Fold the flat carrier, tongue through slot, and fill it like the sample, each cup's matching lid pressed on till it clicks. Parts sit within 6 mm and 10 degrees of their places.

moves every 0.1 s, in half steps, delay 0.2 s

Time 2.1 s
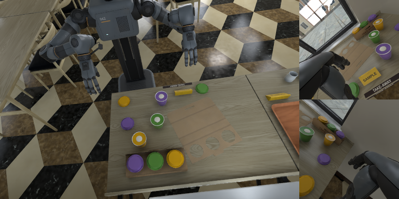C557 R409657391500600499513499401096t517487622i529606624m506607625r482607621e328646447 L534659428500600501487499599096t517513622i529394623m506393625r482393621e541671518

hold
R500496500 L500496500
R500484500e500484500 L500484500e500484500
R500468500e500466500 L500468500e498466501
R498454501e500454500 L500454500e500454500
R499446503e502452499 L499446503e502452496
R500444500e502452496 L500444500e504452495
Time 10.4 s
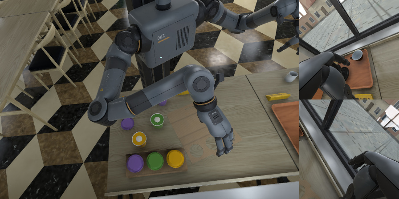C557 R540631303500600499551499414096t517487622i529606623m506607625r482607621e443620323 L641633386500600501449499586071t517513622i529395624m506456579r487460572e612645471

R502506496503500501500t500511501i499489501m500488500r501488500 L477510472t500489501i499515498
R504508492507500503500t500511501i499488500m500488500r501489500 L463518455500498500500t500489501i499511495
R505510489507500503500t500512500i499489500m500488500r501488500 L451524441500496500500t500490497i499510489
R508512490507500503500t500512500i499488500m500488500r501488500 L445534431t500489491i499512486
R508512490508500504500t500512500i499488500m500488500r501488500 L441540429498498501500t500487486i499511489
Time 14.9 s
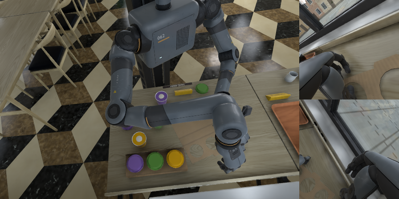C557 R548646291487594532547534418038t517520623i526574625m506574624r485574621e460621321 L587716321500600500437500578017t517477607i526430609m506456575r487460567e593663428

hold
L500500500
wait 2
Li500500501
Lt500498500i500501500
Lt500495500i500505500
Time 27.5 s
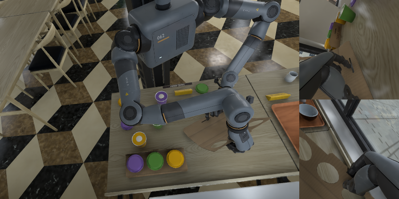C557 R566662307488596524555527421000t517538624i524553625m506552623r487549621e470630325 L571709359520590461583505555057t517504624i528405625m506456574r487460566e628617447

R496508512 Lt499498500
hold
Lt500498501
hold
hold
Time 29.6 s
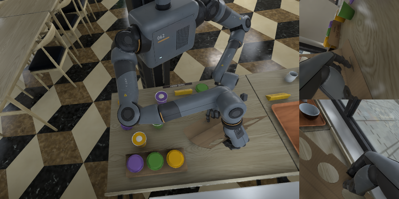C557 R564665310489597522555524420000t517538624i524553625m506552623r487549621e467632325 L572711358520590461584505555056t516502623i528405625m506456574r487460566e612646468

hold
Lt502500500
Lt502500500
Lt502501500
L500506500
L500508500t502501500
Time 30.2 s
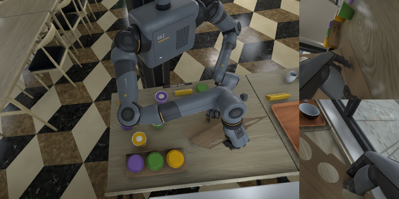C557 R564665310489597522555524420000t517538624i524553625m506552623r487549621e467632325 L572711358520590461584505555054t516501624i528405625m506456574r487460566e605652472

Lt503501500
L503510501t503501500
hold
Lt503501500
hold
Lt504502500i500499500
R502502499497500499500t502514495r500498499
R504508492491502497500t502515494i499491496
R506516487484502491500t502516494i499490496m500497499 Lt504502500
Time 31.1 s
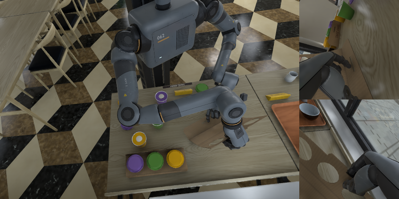C557 R564665310489597522555524420000t517538624i524553625m506552623r487549621e467632325 L572711357521589460584505554056t516502624i528405625m506456574r487460566e605653472

R508526483475502488500e481510503
R508536480469502487500
R509546482467500483500
R507554486467500483500 Lt505503500
R505560489466500482500
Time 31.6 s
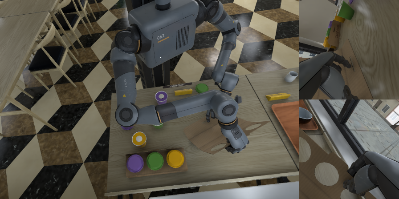C557 R567670305499600502555502416000t517539623i524553625m506552624r487550622e464634326 L572711357521589460584505554056t516502624i528404625m506456574r487460566e605653472

R504562495465500483500 L504512502
R498552504465500483500
R494536513465500483500 Lt505503499
R488520525465498483500e473526521
R483508533466498482500e472522519 Li500501500
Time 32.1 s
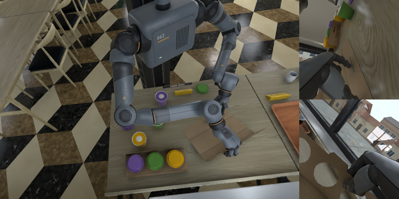C557 R568683303514595471553468421000t517538623i524553625m506552624r487550622e458643332 L572711357521589460584505554056t516503624i528404625m506456574r487460566e605653472

R485502532469500482500e478520517
R487496528474500486500
R487474528478500488500 Li500501501
R484450534482500491500
R479432548487500494500
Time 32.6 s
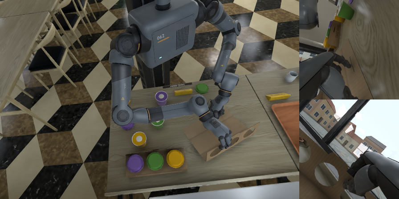C557 R564682310526581447547442434000t517538623i524553625m506552624r487550622e452649336 L572711357521589460584505554057t516503623i528404625m506456574r487460566e605653472

R471428560493500497500e483494499 L502512503t505502500
R465434574e485498503
R461444582501500502500e488506508
R458460588504500502500e491516516 Li500500499
R456476592505502504500e494524521
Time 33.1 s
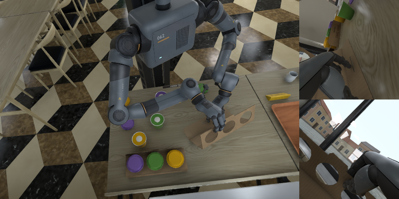C557 R556664328529576442545435438000t517538623i524553625m506552624r487550621e447649338 L572711357520589460584505554057t517504623i528405626m506456574r487460566e605653472

R457490587505502504500e499526524
R463500575504500502500e499524524
R471508558504500502500 Lt506501501
R481510539504500502500e494524528
R492506520504500502500e496516522
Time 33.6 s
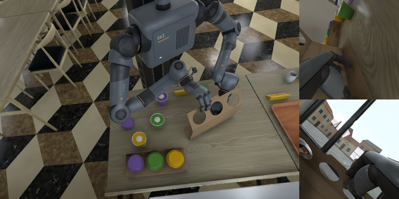C557 R545662349528579445546439436000t517538623i524553625m506551623r487549621e445655344 L572711357521589460584505554057t517503623i528404625m506456574r487460566e605653472

hold
hold
R504500492
R516494470501500502500e500502500 Li500500501
R531490441505500504500e504494492 Lt506502499
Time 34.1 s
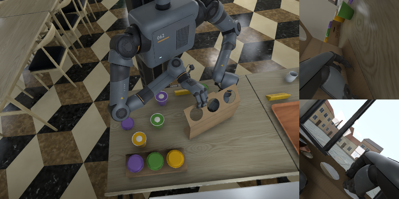C557 R544663351527580446546440435000t517538623i524553625m506551623r487549621e445657346 L572711357521589460584504554057t517503624i528404625m506456574r487460566e605653472

R543492416511500505500e510484479
R550498402516500509500e517476472 Lt501499500i500504500
R552508398522500512500e524478472 Lt500493502i500508501m500501498r500500498
R552518398528500513500e530478473 Lt499489502i499512501m500500497r500500497
R552532401532500515500e536480474 Li499510501
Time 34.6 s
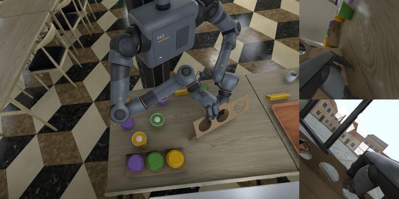C557 R553661333522586453549449430000t517538623i524552625m506551623r487549621e447654343 L572711357521589460584505554059t517505623i528405625m506456574r487460566e605653472

R549540405532500515500e540480478 Lt501490501i499510500m500500497r500500497
R543544416532500515500e543484481 Lm500500497r500500497
R536546428529500514500e542486484 Lt502494501i500506501m500500497
R528542445524500511500e536488488 Lt502496500i500502500m500500497r500500497
R519534461517500508500 Lt502499500i500500501m500500497
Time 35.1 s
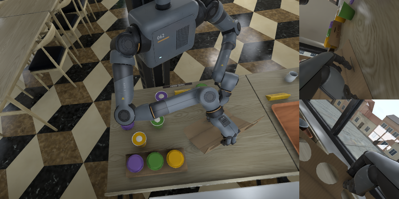C557 R565671309510597480554478419000t517538623i524553625m506552623r487549621e457649336 L572711357520589460584506555049t515498624i527411625m506456569r487460561e605653472

R511520481 L503512501t502501500i500499500r500499499
Lt502502500i500498500m500500501
R502502499500500500500 Lt502503500i500497500m500500502r500499502
L503510501i500496499m500500503r500500503
Lt502504499m500500503
L503512501m500500503r500501503
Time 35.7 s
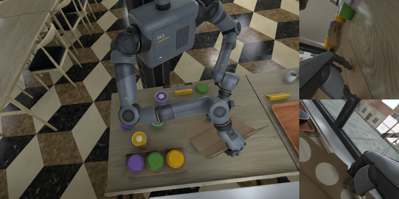C557 R568677303505599490555489417000t517538623i524553625m506552624r487550621e462647335 L572711358520589460584506554048t515497624i527411626m506456568r487459560e605652472

Li500498500m500500503
R502502499 Lt502503500r500500502
R502502496t501515495m500496498
Lm500500501
Lr500500501
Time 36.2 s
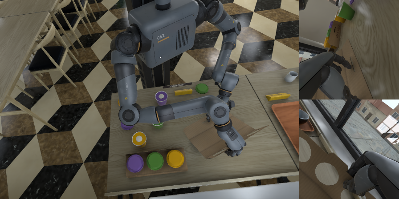C557 R568677303505599490555489417000t517538623i524553625m506552624r487550621e462647335 L572711358520589460584506554051t515499624i528408625m506456572r487460564e605652472

R502502499
hold
R504508495504500502500 L507502503499500498500t502503500i500497500m500500501
R508516487508502504500 L512490507495502496500t502505500i500495500r500500501
R513528477514502507500 L513474498486502493500t502506500i501495500m500500502
R517542467520500508500 L509460484479500490500t501505500r500500501
R517550465521500510500 L507464467475500488500i500498500
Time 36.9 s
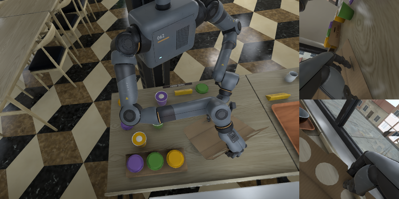C557 R569679302503600494555493417000t517538623i524553625m506552624r487550621e464647334 L573710358521589458584505554056t516503624i528404626m506456573r487459565e606651473

R514552467521500510500 L511476447474500486500
R512544475517500508500 L518498440477500487500
R508534483512500507500 L519514439478500488500
R503518491505500504500 L516526448483500492500
R501506497 L512534463489500495500
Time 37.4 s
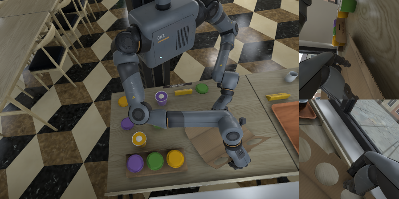C557 R573691294494599513555514418000t517538623i524553625m506552624r487550621e474645334 L577703347530575441585507552063t517507624i528400625m506456575r487459566e602655472

L507534478493500497500
L503532491
L501526497
L500522500
L499520503
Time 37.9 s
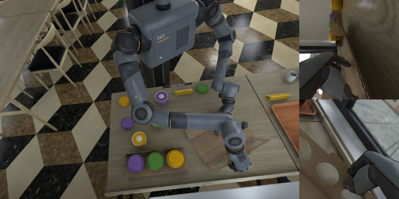C557 R573693293492598515555517418000t517538623i524553625m506552624r487550621e476644334 L580711338533568434586509551063t516507624i528400625m506456575r487459566e599660466

L501524502i500500499
L501524502t503499501
Lt504498501i500499499
Lt505498501
Lt506498501
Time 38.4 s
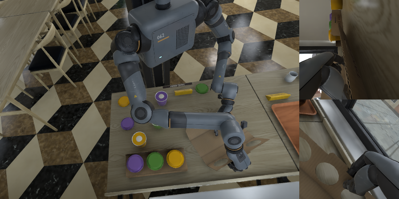C557 R573693294492599515555517418000t517538623i524553625m506552624r487550621e476644334 L579712338532566433585510551064t514509623i528401625m506456575r487459566e598661466

Lt507498501
Lt507497501
Lt508497501
R504502495
L502524503504500499500t509496502
hold
R502500496 Lt509496502
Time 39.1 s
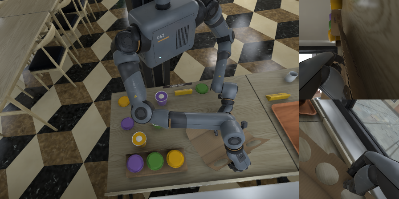C557 R573693293492599515555517418000t517538623i524553625m506552624r487550621e477644334 L579712338533566433586509551064t514509623i528400625m506456575r487459566e597661466

Lt510496502
R501500497
R500498500497500499500 Lt510496502i500500501
R498494504493500497500 Lt511495502
R496490508488500493500
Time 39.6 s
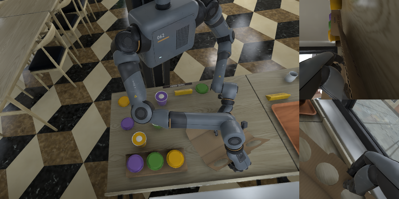C557 R573693294492599515555517418000t517538623i524553625m506552624r487550621e477644334 L579712338533566432586509551064t515508623i528400625m506456575r487459566e598661466

R493486514484500491500 Lt504497501i500503500
R491484518482500491500 Lt502494502i499508501m500500497r500500498
R491482518479502490500e463510503 Lt502490502i499511501r500500497
R494484516482502491500 Lm500500497
R492484520483500492500 Li499510502m500500497r500500497
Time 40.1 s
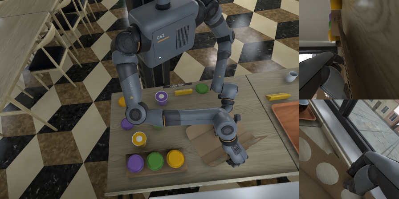C557 R571690297499600501555502416000t517538623i524553625m506552624r487550621e470647335 L579712338532566432586510551063t514508623i528401625m506456573r487459565e598661466

R480478542478500488500 Lm500500497r500500497
R468474567470500484500 Lt503496501i500506501m500500497
R461482579467500483500 Lt503496501m500500497r500500497
R463494578466500484500e443526530 Lt504494501i500508501m500500497
R466506571468500485500e452522529 Lt504496502i500505501m500500497r500499497
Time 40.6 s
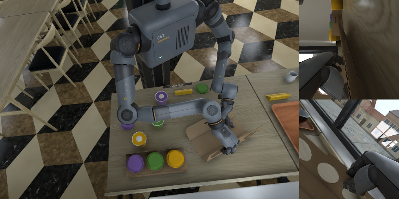C557 R565684308511597479553476419000t517538624i524553625m506551624r487549621e458652339 L579712338532566432585511551057t513503624i528404626m506456569r487459561e597661466

R468512564468500485500e459522532 Lt504498501i500503501m500500497
R473516557467500483500e466520532 Lt504499501i500502501m500500499r500499500
R477520549467500483500 Lt504501500i500501500m500500502r500500502
R482520538468500485500 Lt504502500i500500499m500500503r500500503
R489514527472500487500 Lt504500500i500502500m500500503
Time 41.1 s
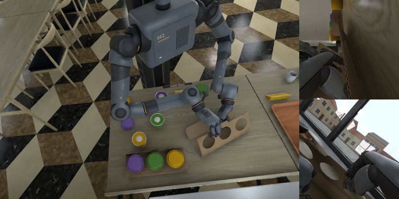C557 R557687326526581448546442433000t517538624i524553625m506551623r487549621e445659349 L579712338532566432585511551056t513502624i528403626m506456566r487458559e598661466

R494508513479500490500 Lt504500500i500501500
R499502506484498494500 Lt504501500
Rt503515495i499490497m500496497 L504524502t504502500i500500501m500500502r500501501
Lr500501502
Li500499500m500500502r500501502
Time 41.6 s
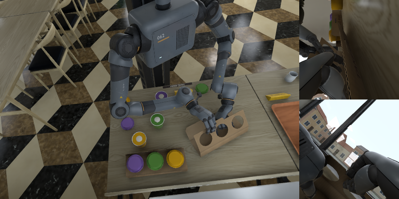C557 R555689329532568435541428445000t517538624i524553625m506551623r487549621e444661351 L579712338532566432586511551057t513503624i528403625m506456568r487458561e598661466

Lm500500502r500500502
R503498498 L503520505t504500500i500500499
R508494487503502501500 L503512515509500499500t504502500i500497499m500500502r500500502
R513488477504502502500 L501498531512498499500t505506499i501493498m500500503r500500503
R514484471505500504500 L496476548512498499500t504509498i501491497m500500503
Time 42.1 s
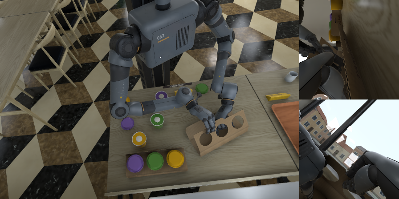C557 R555689329533568435541428444000t518538624i524552625m506550622r487548621e443661351 L579712338532566433586510551057t513504624i528404626m506456572r487459563e598661466

R514484471505500504500e511488483 L494454557513500501500t503508498i501491497r500500502
R510488479504500502500 L501436555519498504500e529458533
R506494487504500502500t502516494m500498499 L505432547528498506500e542452516
R503498493501500502500 L509430539533498507500
L514430532538498506500
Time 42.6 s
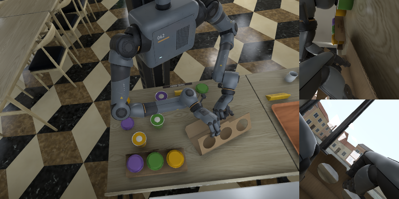C557 R559685323531572438542431441000t518538624i524552625m506551622r487548621e446659348 L579700352531578445585504553069t517513622i529399625m506456575r487459567e604652475

L515432526538498506500t499500500
L516436516539498508500
L518442495539496508500
R500502500499500498500 L520446472539496508500
R498506504492500496500 L521452452539498508500
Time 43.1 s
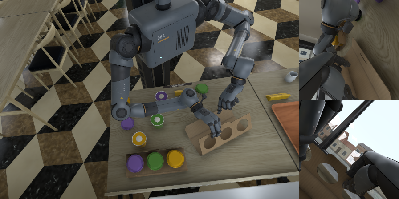C557 R559685322530572438543431441000t518538624i524552625m506551622r487548621e446659348 L583685358528592471583492554070t517513622i529398625m506456575r487459567e616639469

R493512512486500493500 L521460438538498506500
R491514516482500491500 L521474423537494502500
R491516516480500492500 L519488413536492500500
R493516512483500492500 L519500403537492497500
R497514509488500493500 L519512398534492494500
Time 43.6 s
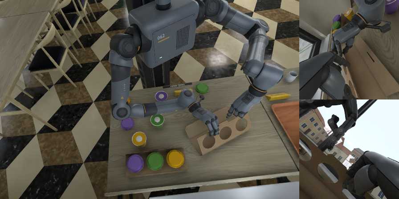C557 R558687325534563430538423449000t518538624i524552625m506551622r487548621e446660350 L589675344524597506582477553070t517513622i529398625m506456575r487459567e621634440

R498506504492500496500 L513526405531492492500
L504544416524494493500
L489564440512496497500
L479580461
Rt501516494m500498499r500499500 L479576476
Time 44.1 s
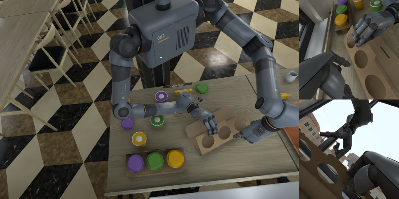C557 R557688326536556425535418455000t518538624i524552625m506551622r487548621e446661351 L590683320526590535577459549070t517513622i529398625m506456575r487459567e605629400

R501500502 L482564483
L486546490
L490530492
L495516496
hold
